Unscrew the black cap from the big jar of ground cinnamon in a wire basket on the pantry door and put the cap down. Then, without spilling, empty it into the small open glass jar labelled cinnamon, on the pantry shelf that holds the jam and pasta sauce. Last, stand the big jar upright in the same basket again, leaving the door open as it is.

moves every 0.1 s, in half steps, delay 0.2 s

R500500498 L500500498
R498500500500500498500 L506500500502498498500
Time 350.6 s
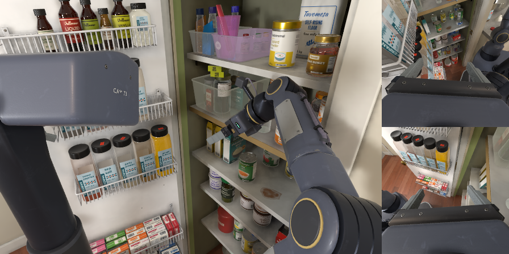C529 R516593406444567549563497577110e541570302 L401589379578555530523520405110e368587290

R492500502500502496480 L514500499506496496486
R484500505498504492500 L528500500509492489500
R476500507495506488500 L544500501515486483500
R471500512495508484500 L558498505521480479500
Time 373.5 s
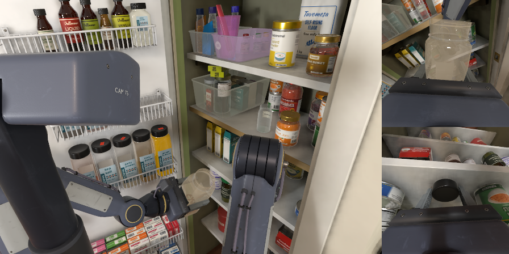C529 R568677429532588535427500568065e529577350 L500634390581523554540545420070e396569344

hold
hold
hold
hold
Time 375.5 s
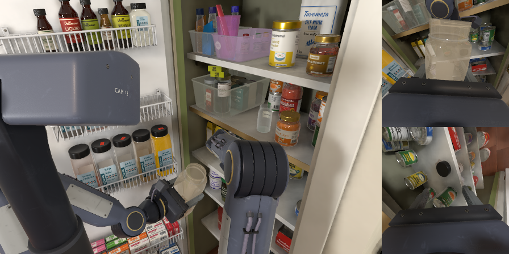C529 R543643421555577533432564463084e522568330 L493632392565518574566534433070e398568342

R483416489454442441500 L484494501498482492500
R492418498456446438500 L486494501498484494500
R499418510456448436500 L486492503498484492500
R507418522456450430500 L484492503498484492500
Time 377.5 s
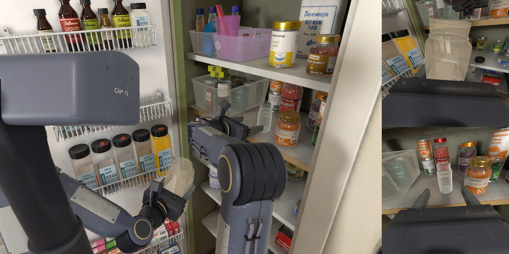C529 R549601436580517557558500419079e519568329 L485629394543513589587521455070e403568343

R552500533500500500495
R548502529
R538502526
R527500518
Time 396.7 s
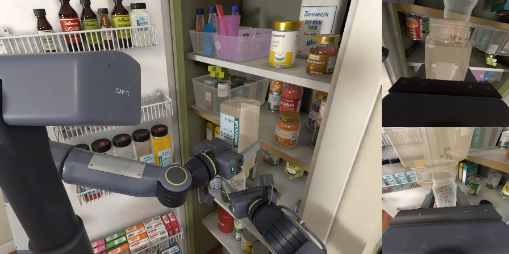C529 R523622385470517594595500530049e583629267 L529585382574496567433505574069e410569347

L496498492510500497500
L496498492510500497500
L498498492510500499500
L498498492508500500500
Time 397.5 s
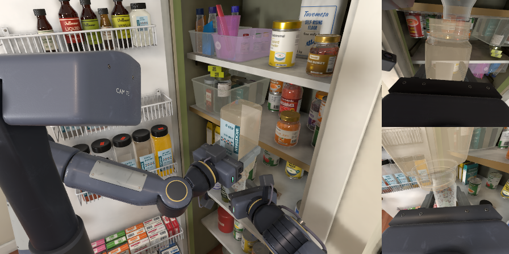C529 R523622385470517594595500530049e583629267 L529585379574486566433495574069e411569348

L496498498
hold
hold
hold
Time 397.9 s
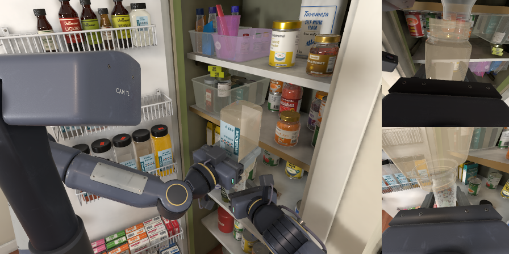C529 R523622385470517594595500530049e583629267 L529585378574485566433494574069e411569348

hold
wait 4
L498496502498500500500
L498496506494500500500
L497494514486500501500
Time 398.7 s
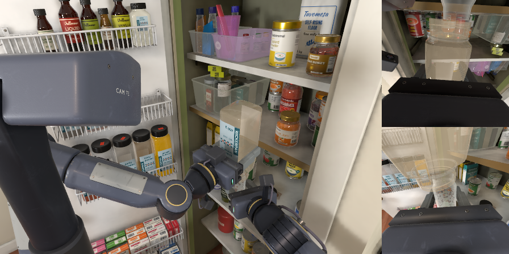C529 R523622385470517594595500530049e583629267 L529585378574485566433495574069e411569348

L497490520480500503500
R496496500 L498488528472498504500
L498488536466498504500
L499488546460496502500
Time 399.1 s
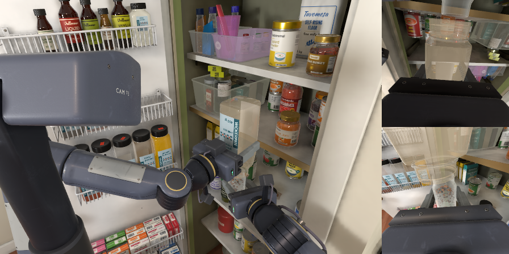C529 R523621385470517594595500530049e583629267 L529583383574496568432504574069e409568347

L497488554454494503500
R498496500 L494492562448490501500
R500494502498504500500 L488496571440486500500
R507490510496510500500 L478506573436480498500
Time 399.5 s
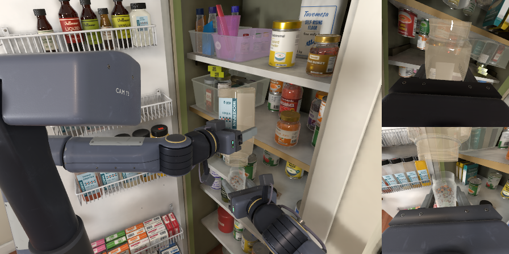C529 R523621385470517594595500530049e583628267 L529581395570521568429527565069e409569349

R513484517494518498500 L466514574434474494500
R523476525490526501500 L454524571431466490500
R532470530488532501500 L442532564433458486500
R534468530488534501500 L438536544447454479500
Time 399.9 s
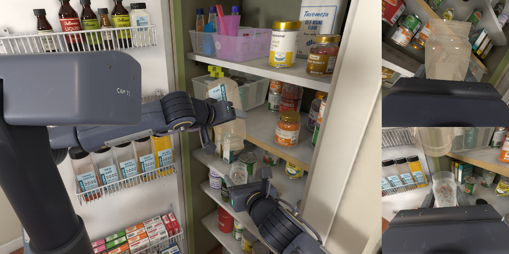C529 R527618389483522596598502517049e578616267 L522584411559551563422555529069e413572358

R536466530488534501500e466424530 L441540525462450474500
R540462530488536501500 L446542505480448467500
R544458531488536501500 L451546491492448464500
R544458533488538501500 L453550481500448460500
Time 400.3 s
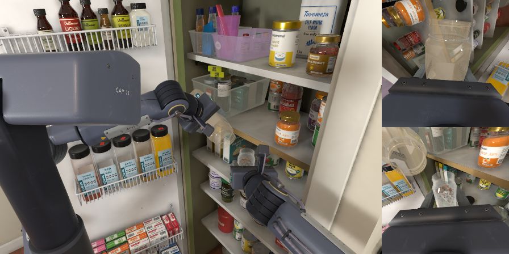C529 R536610397510533594599503488049e570599273 L509594418546558567436574480069e409572356

R542458536490538501500 L455552477504448458500
R536460540494538498500 L456552471505452456500
R533462546498538496500 L458554466505456452500
R519468551502540494500 L458550466505462450500
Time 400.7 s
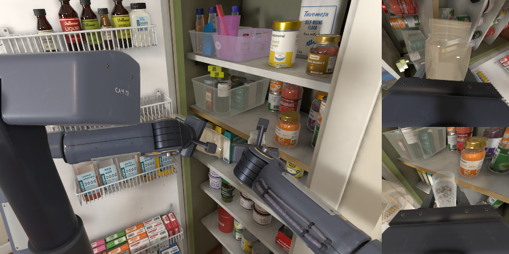C529 R545603405532539586593502464049e559584284 L501605413536545582468588466069e404568346

R507472556506542492500 L460544466505466448500
R494478560509542489500 L462538466505472450500
R484484563511542487500 L466532470505476454500
R477490559513540487500 L471524476504482458500
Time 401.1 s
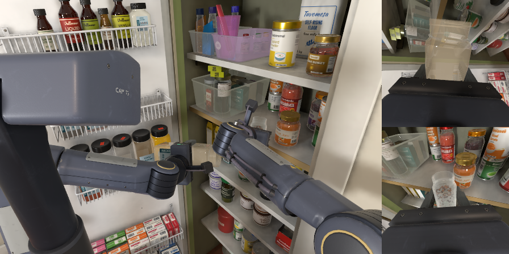C529 R547597417559534573578499438049e543571302 L493615406528529592511594467069e405568343

R473494560513540487500 L473518478502486462500
R481496555511538487500e398500608 L475510483500488466500
R495498550509538489500 L477506485500490470500
R517500543506538494500 L481504487501492476500
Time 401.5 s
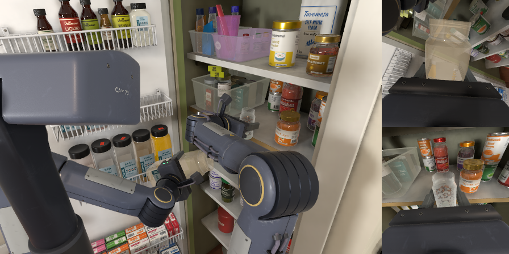C529 R543596431581522555556499417049e521567326 L487619402524519595541587472069e406567343

R538502540504536496500 L483502489501494480500
R554502533502528498500 L487500491501494482500
R564502528500522498500 L485500491501494480500
R565504522500512500500 L485500491501496480500
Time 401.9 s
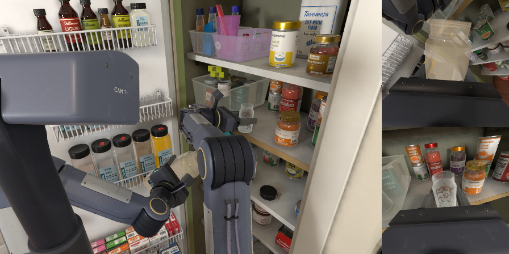C529 R551597441594518530531500405049e510573345 L483620400522514596558578475069e405567342

R559506517500504500500 L484498493501496482500
R547508509 L482496493501494480500
R532512506 L482494495501494480500
R518512503 L484494495499494480500
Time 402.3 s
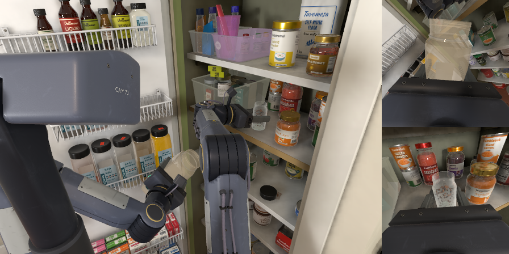C529 R562599444595518527527500404049e512576351 L480620399521511597568570477069e404567341

R506512500 L486496497499496484500
R498508498 L488496497501498488500
R498504498 L492496496502498494500
L496498496500498498500
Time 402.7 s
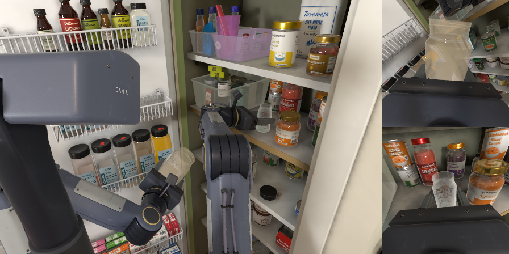C529 R565602445595518527527500404049e513577352 L477619398519509598577560480069e403567340

hold
R500500498500502500500
hold
hold
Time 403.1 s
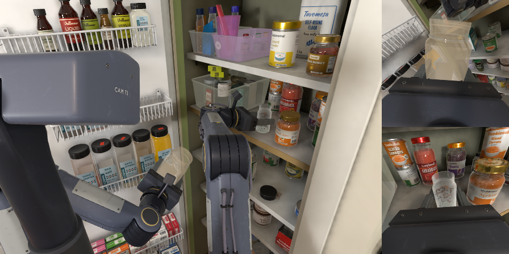C529 R565602445595517526527500404049e512577352 L477619398519508598578560480069e403567340

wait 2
L502500498
hold
L502498498
hold
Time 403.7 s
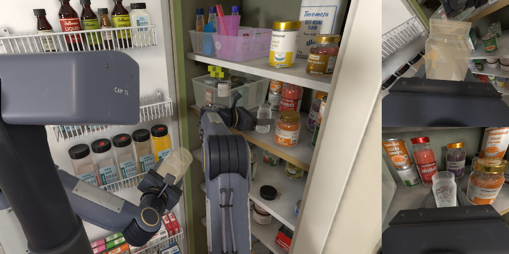C529 R565602445595517526526500404049e512577353 L477619398518509598578560480069e403567341

hold
R500500498500500500519
hold
hold
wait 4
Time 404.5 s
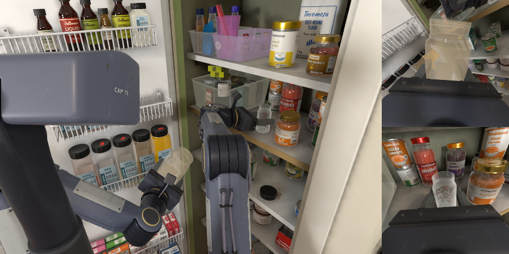C529 R565602445595517526526500404057e512577353 L477619398519508598578560480069e403567341

hold
R498496496
R492496494
R481496491
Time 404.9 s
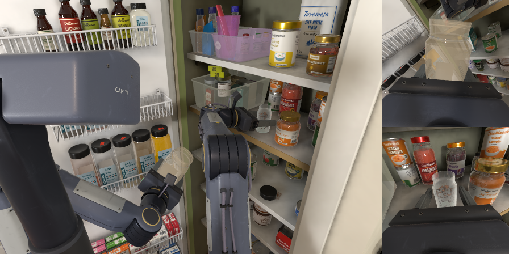C529 R565602445595517526526500404068e512577353 L477619398519508598578560480069e403567341

R463496488
R449494483500498500500 L498496498502500498500
R444492473498496502500 L492486498505498490500
R452488463496494504500 L482472501509494479500
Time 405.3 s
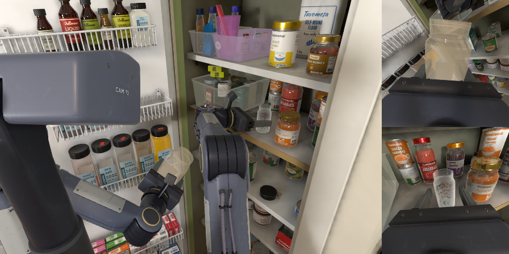C529 R558601443595517527527500404068e510576351 L477619398519508598578559480069e403567341

R469486454492490506500 L474448506516488467500
R487486447488486509500 L469426510524482459500
R507486444487484511500 L469408514528478460500
R519486447487484511500 L473398518528478466500
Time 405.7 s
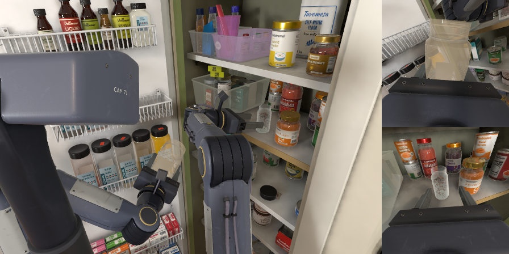C529 R551599434592523533534496406068e513571339 L472608400511494599590542493069e402567340

R523488453486484509500 L477394521527478474500
R521488457486484507500 L479392523523476481500
R516490463490488507500 L483392523519476485500
R512492473494492504500 L485394523515478487500
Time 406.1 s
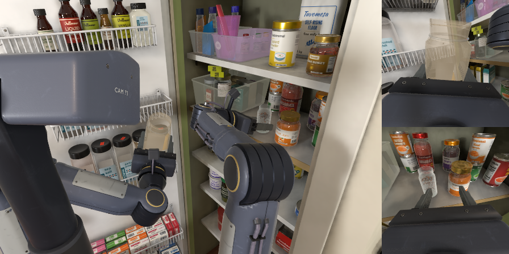C529 R555596423585533542548489413068e525567325 L466583405488473596596520518069e402567340

R507494484496496502500 L483400521511480489500
R501496490496498502500 L481400519511480489500
L481408517509482489500
L481412517507484490500
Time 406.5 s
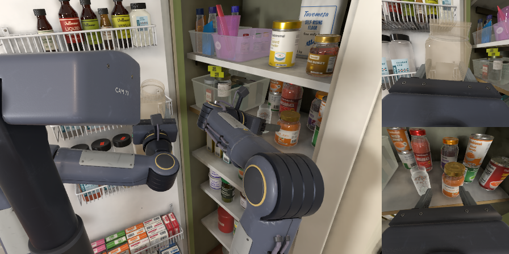C529 R557595420583536543550487415068e529567319 L463564410473468591594511532069e404567341

R500498496 L481418515507486490500
L483428511508488492500
L488446507506490494500
L492468502502494496500
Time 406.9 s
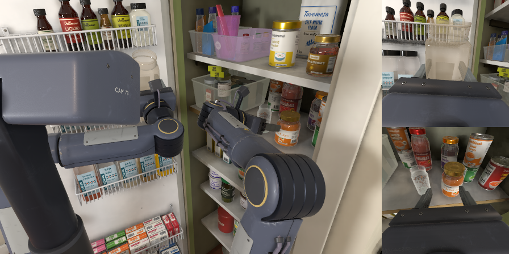C529 R557595420582537543550487415068e529567319 L459547414460466585590502543069e407567343

L496484500502498498500
hold
hold
hold
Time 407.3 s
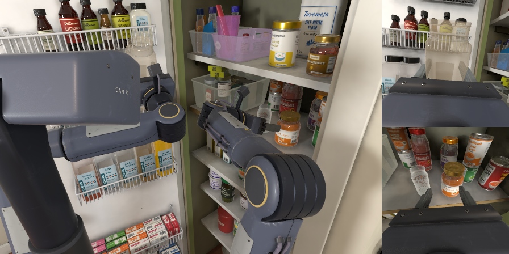C529 R557595420583537543550487415068e529567319 L459543415457466584589500545069e409567343

L492500506502500500500
L487502519504500502500
L480504535506500504500
L475506546508500504500
L471510550508500504500
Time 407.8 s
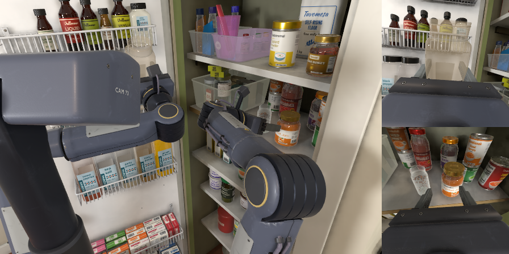C529 R557595420583537543550487415068e529567319 L457543418458464583589500545069e408568344

L471514550506500504500
L475516546
L478518541
L480524535496500498500
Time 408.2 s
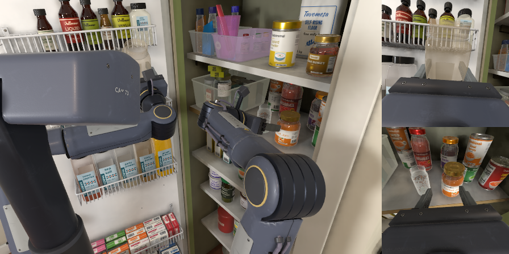C529 R557595420583537543550487415068e529567319 L451546429459458581589500546069e406568346

L485526525494500496500
L487528521490500495500
L489530517486500493500
L491526515483500491500
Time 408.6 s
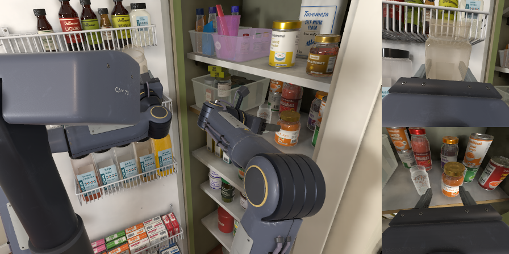C529 R557595420583537543550487415068e529567319 L447552437458463583589500545069e405569348

L491520513481500491500
L491512513481500491500
L491506513481500489500
L491504513479500489500
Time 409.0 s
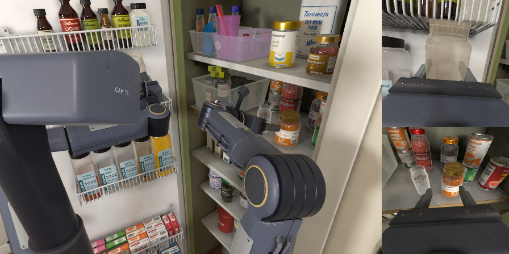C529 R557595420583537543550487415068e529567319 L446557440456475586589500546069e405569348

L491504513479502491500
L491506515479502491500
L491506515479500489500
L491508515481500489500
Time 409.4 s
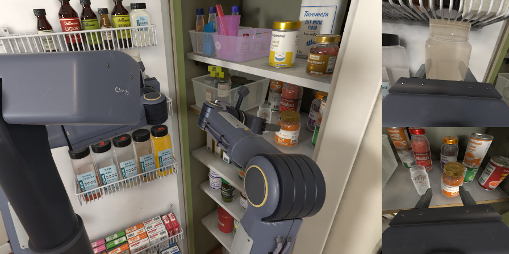C529 R557595420583537543550487415068e529567319 L444558444455492589589500545069e405569349

L493512510483500491500
L494520506490500495500
L496524502494500498500
L498524498
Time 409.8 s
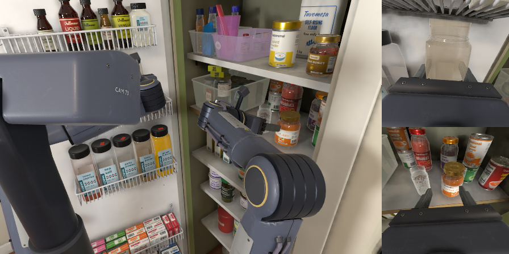C529 R557595420583537543550487415068e529567319 L442560447455507589589500545069e405570350

L498520498
L500516498
L500508498500500498500
hold
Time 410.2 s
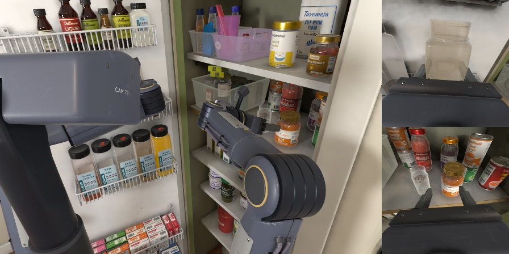C529 R557595420583537543550487415068e529567319 L442566448455508589589500545069e405570350

L500500496
hold
hold
L498500498500500500527
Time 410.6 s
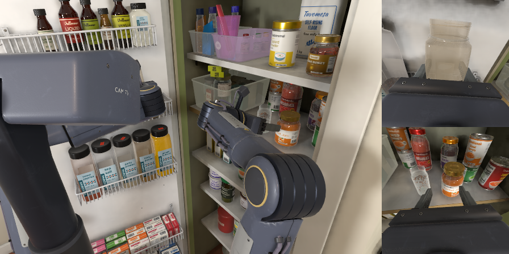C529 R557595420583537543550487415068e529567319 L442566447455508589589500545069e405570350

hold
L498500498
hold
hold
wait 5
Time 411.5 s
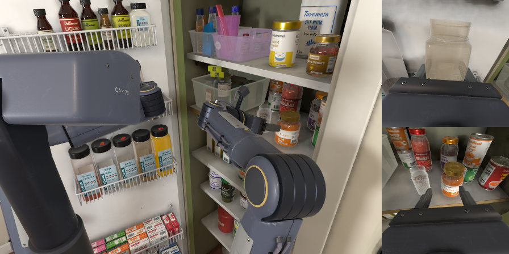C529 R557595420583537543550487415068e529567319 L442567447455508589589500545079e405570350

L500498494
L503496488
L509496479
L516496463
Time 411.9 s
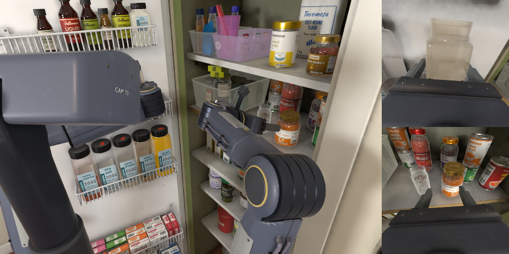C529 R557595420583537543550487415068e529567319 L442567447455508589589500545096e404570350

L523494447
L532492432
L536492426
L534494430
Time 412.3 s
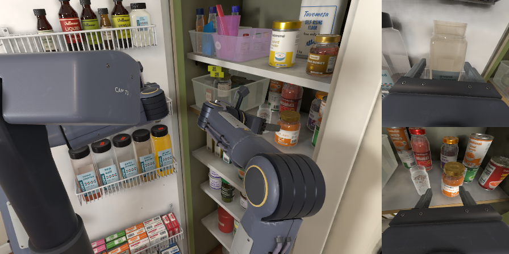C529 R557595420583537543550487415068e529567319 L447566437455508589589500545096e405569348

L527494440
L518496459
L512498473
L505498486
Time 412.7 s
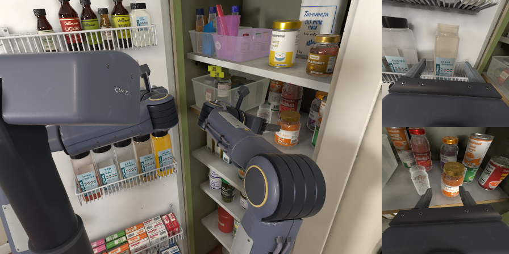C529 R557595420583537543550487415068e529567319 L454565424455508589589500545096e407568345

hold
hold
hold
hold
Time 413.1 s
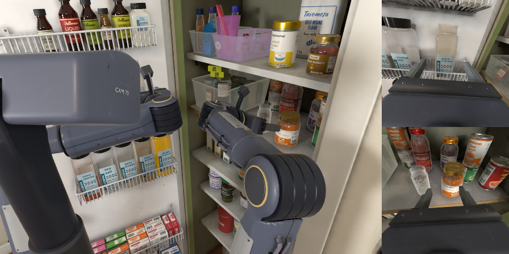C529 R557595420583537543550487415068e529567319 L454565423455508589589500545096e407568345

hold
hold
hold
hold
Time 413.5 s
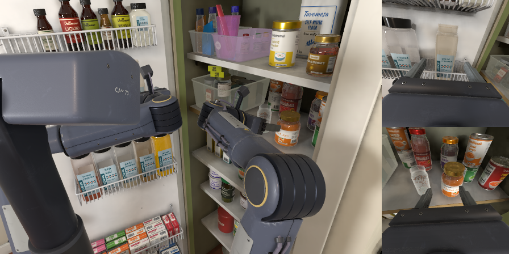C529 R557595420583537543550487415068e529567319 L454565423455508589589500545096e407568345

hold
hold
hold
hold
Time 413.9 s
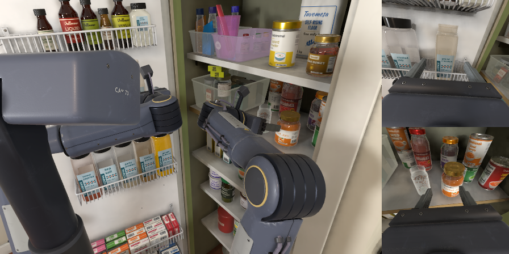C529 R557595420583537543550487415068e529567319 L454565423455508589589500545096e407568345

done
